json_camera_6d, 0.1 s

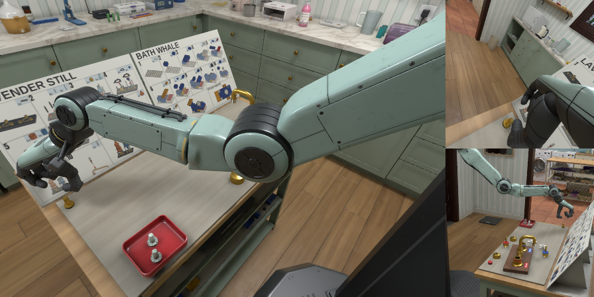R -405 97 602, -7 76 65, -99 -12 4, 24, tips 22 26 129, 22 86 130, 8 52 89, -13 49 79. Base. Camera 561, 4 -76 -65
{"arm": {"position": [-0.405, 0.097, 0.602], "rotation": [-0.103, 0.638, -0.763, -0.992, -0.118, 0.035], "gripper": 0.024, "thumb": [0.022, 0.026, 0.129], "index": [0.022, 0.086, 0.130], "middle": [0.008, 0.052, 0.089], "ring": [-0.013, 0.049, 0.079]}, "base": [0.000, 0.000, 0.000]}

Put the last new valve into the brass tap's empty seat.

{"arm": {"position": [-0.409, 0.097, 0.604], "rotation": [-0.119, 0.644, -0.756, -0.990, -0.136, 0.039], "gripper": 0.024, "thumb": [0.022, 0.026, 0.129], "index": [0.023, 0.085, 0.130], "middle": [0.008, 0.053, 0.089], "ring": [-0.013, 0.049, 0.079]}, "base": [0.000, 0.000, 0.000]}
